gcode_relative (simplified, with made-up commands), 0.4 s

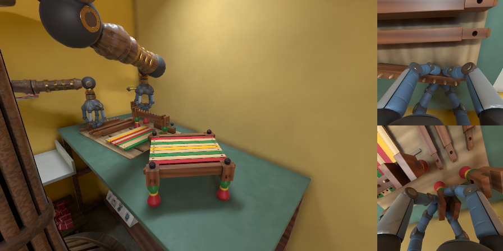R 842 26 132, 0 0 -100, 100 -1 0, 30, tips 0 -19 170, 34 -7 176, -8 31 175, -14 -6 168. L 620 292 40, 0 0 -100, -90 -43 0, 23, tips 0 23 176, 20 7 174, -4 -20 175, -20 -8 175. Base. Camera -311 -667 517, 89 27 -37, 31 -95 3

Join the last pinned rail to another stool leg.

T1 G91 G1 X-0.5 Y-0.6 Z16.9 A0.0 B0.0 C0.0 S14.9
T1 M100 (thumb) 0.0 -1.1 0.3
T1 M100 (index) -1.8 1.1 -2.7
T1 M100 (middle) 3.0 -1.9 -3.0
T1 M100 (ring) -3.2 1.2 2.4
T2 G91 G1 X0.7 Y-0.2 Z47.7 A0.0 B0.0 C0.0 S8.4
T2 M100 (index) -0.3 -5.4 -0.2
T2 M100 (middle) 1.4 0.3 -0.2
T2 M100 (ring) -0.4 5.5 -0.4
